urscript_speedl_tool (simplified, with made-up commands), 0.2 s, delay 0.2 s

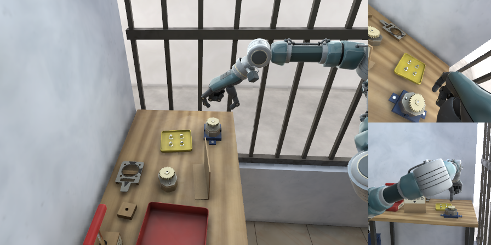R 107 505 750, 0 100 1, -99 -1 15, 44, tips 15 6 113, 14 85 114, 7 43 75, -10 40 67, -21 39 60. Base. Camera 621, -2 60 80, 100 3 0

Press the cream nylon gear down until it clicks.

speedl(in_tool([-0.001, 0.003, 0.002, 0.00, 0.00, 0.00]), a=5)
rq_move(159)
set_thumb([0.001, 0.007, 0.000])
set_index([0.000, 0.000, 0.000])
set_middle([0.000, 0.000, 0.000])
set_ring([0.000, 0.000, 0.000])
set_little([0.000, 0.000, 0.000])
set_base([0.000, 0.000, 0.00])
